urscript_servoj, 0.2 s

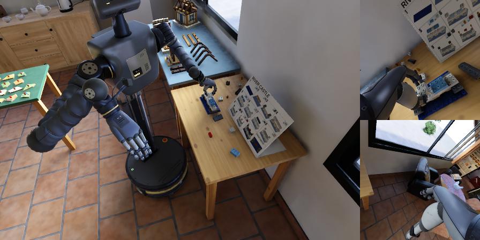R joints 63 68 -30 123 72 -99 42, 470 -317 499, 0 0 -100, 100 0 0, 96, tips 15 -12 123, 21 106 124, 4 106 125, -13 107 122, -28 104 102. L joints -51 41 7 128 -7 -70 89, 243 428 98, 0 0 -100, -56 -83 0, 27, tips 15 -25 124, 23 -67 125, 6 -66 125, -10 -41 57, -22 -41 52. Torso joints 783. Base. Camera 911 -512 1075, -50 47 -73, 74 66 -8
servoj([1.0962, 1.1800, -0.5279, 2.1507, 1.2516, -1.7227, 0.7409]) # right
rq_move(0) # right
set_thumb([0.015, -0.012, 0.123]) # right
set_index([0.021, 0.106, 0.124]) # right
set_middle([0.004, 0.106, 0.125]) # right
set_ring([-0.013, 0.107, 0.122]) # right
set_little([-0.028, 0.104, 0.102]) # right
servoj([-0.8825, 0.7238, 0.1181, 2.2424, -0.1150, -1.2136, 1.5493]) # left
rq_move(184) # left
set_thumb([0.015, -0.025, 0.124]) # left
set_index([0.023, -0.067, 0.125]) # left
set_middle([0.006, -0.066, 0.125]) # left
set_ring([-0.010, -0.041, 0.057]) # left
set_little([-0.022, -0.041, 0.052]) # left
set_torso([0.783])
set_base([0.000, 0.000, 0.0000])

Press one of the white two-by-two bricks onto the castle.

servoj([-0.8758, 0.7170, 0.1098, 2.2300, -0.1308, -1.2077, 1.5511]) # left
rq_move(223) # left
set_thumb([0.016, -0.039, 0.121]) # left
set_index([0.023, -0.060, 0.123]) # left
set_middle([0.006, -0.060, 0.123]) # left
set_ring([-0.010, -0.042, 0.057]) # left
set_little([-0.022, -0.042, 0.051]) # left
set_base([0.000, 0.000, -0.0002])
